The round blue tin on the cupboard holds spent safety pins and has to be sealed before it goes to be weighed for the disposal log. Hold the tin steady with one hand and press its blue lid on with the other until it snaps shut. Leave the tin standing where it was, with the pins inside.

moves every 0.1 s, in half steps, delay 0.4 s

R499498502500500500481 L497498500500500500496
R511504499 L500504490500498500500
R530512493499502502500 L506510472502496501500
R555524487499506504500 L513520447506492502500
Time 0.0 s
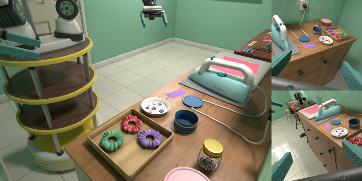C532 R428548388585539536538501408110e355454419 L533551502510540409400503490110e467460554

R576532483498508506500 L517528425508488503500
R586538480498508506500 L519532416508486503500
R589538480498508506500 L520532415509486502500
R590538481496510505500 L522532416510486503500
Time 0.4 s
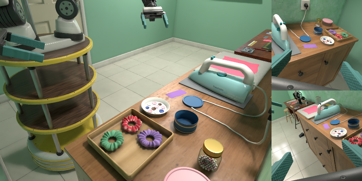C532 R435551387585540534536502407098e358456416 L534554496512542410401502487106e468460551

R590536481496510505500 L520532415509486505500
R590536478498510506500 L519532416508486503500
R590536478498510506500 L520532415509486502500
R590538481498510506500 L522532416509486502500
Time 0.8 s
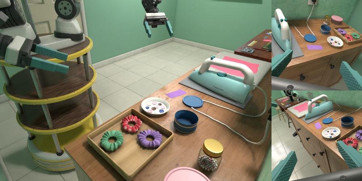C532 R455560382585544529531502405091e368462411 L539561476520548414403500477106e470461543

R589538480496508505500 L519532416508486503500
R590536478496508505500 L521532417508486503500
R590536478498510506500 L520532415510486503500
R590536478498510506500 L522532416510484503500
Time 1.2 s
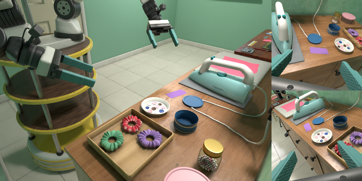C532 R476568377584549523525502403091e380469407 L544569457527554420405499468106e475464533

R590538478496510505500 L522532419510482503500
R590538478496510505500 L524534420510482503500
R590536478498510506500 L525534418509484505500
R589536480498510506500 L525534418508488503500
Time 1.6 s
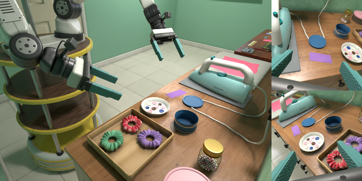C532 R496577373583553518519502402091e393480405 L549577438534560427410499457106e479469521

R589536480496510505500 L527534420504492501500
R580532481496508505500 L527532430
R568528484496506505500 L527530445
R549518489498506503500 L522522461501498498500
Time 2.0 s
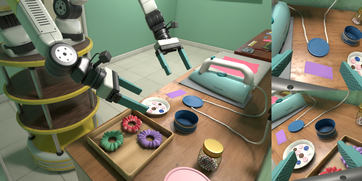C532 R516586368582557511513502401091e408493406 L555586419539566436415499447106e483478506

R530510493 L516514477
R515504494 L507506488
hold
hold
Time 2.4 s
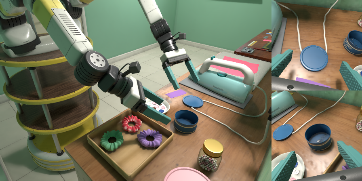C532 R532592365580560507508501400091e420507410 L561593406540567438416500445106e488491501

hold
hold
hold
L494498501
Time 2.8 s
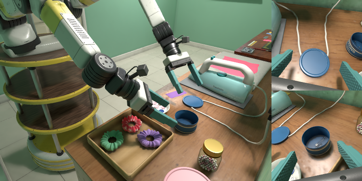C532 R534593364580560506508500400091e421509411 L563594405541567438416500445106e490494501

R493496502 L490498503
L490498503
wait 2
R510510503 L500508493
R525522504 L507520485
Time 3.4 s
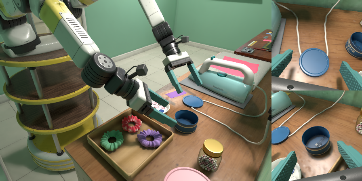C532 R534593364580560506507500400091e421509411 L562593405541567438416500445106e489492500

R536534505499502502500 L512532481500498500500
R539538502 L513536480
R536534502 L509532482
R529526502 L507528490
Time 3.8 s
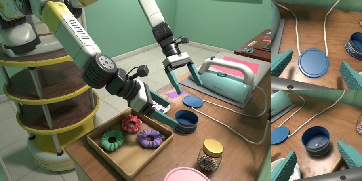C532 R537596364580560506508500400091e423513411 L563596403541567438416500445106e491496501

R519516505 L502518494
R509508505 L497510498
R502502504 L496504499
hold
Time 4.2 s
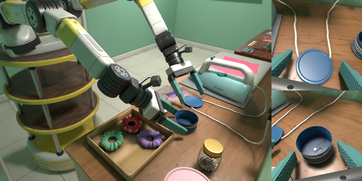C532 R546603364579561505507500400091e428530414 L566603399541567438417500445106e495507499

hold
R494498501501500498481 L495498504498500499464
hold
R493498502500500500500 L493498500500500500500
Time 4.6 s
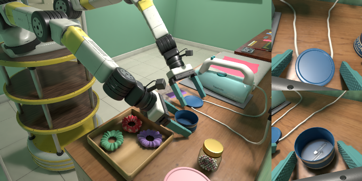C532 R548605365579561505507500400091e429534415 L567605398541567438417500445106e495509499

hold
hold
hold
hold
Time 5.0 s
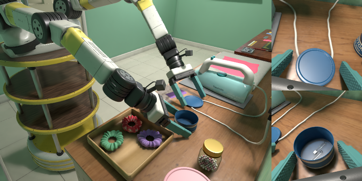C532 R547605364580560506507500400091e429535415 L567605398541567438417500445085e494508498

hold
hold
hold
R492496504
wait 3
L492484497
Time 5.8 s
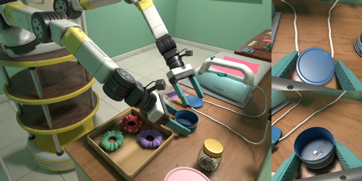C532 R547605364580560505507500400076e429534414 L567605398541567438417500445084e495508498

L487468490500502500500
L480450477502506501500
L472442464502510501500
L463446449502514501500
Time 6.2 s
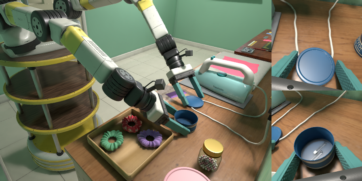C532 R547605365579560505507500400076e429534414 L566605398541567438417500445084e495508499

L456460436504518501500
L455474430506520502500
L453482426503522502500
L456490426504522501500
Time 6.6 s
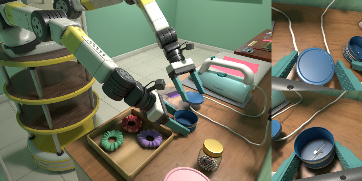C532 R547605365579560505507500400076e429534414 L562594392537568437414500449084e497510504

L461496429504522501500
L470504441502516501500
L483510454502508501500
L492510468500504500500
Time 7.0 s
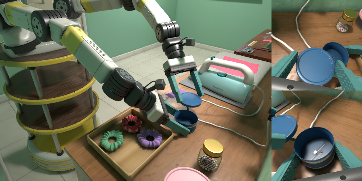C532 R547605365579561505507500400076e429534415 L553589376526571434407500464084e496520495

L496510482
L499504494
L496500499500502500500
hold
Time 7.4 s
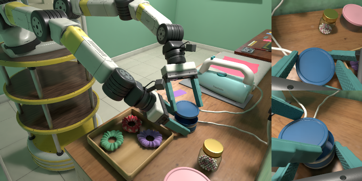C532 R547605364579560505507500400076e429534415 L548591364518573434404500473084e491528484

hold
L502486514498498499500
L508474532498496499500
L515462552497494500500
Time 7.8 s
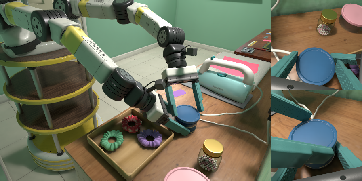C532 R547605364579560505507500400076e429534414 L549592362518573434403500474084e491530482

L521454564496492499500
L525450572494492498500
L525454572496492499500
L527460574496492499500
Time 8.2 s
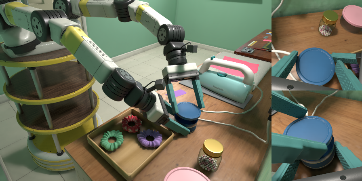C532 R547605365579560506507500400076e429534414 L550588367520572434404501472084e494524490

L527464574496492499500e508464562
L523468571496494499500
L521472561496494499500
L516480545
